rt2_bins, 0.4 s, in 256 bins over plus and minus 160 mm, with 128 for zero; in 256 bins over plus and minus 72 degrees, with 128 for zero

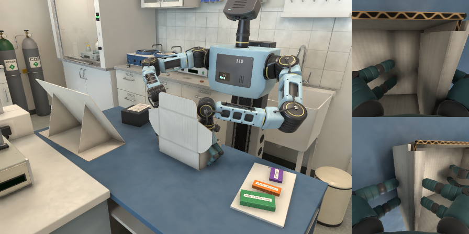R 476 -60 907, 0 43 -90, 1 90 43, 34, tips 19 -25 110, 19 25 109, -19 25 109, -19 -25 109. L 480 113 884, 0 4 -100, 2 100 4, 50, tips 19 33 116, 19 -33 116, -19 -33 116, -19 33 116. Base. Camera 1176 582 1407, -69 -62 -38, -67 74 1

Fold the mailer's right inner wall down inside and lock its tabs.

0 128 125 122 126 128 128 228 128 136 124 128 115 121 128 115 121 128 141 121 128 128 128 128 128 128 135 128 128 128 128 128 128 128 128 128 128 128 128 128 128 128
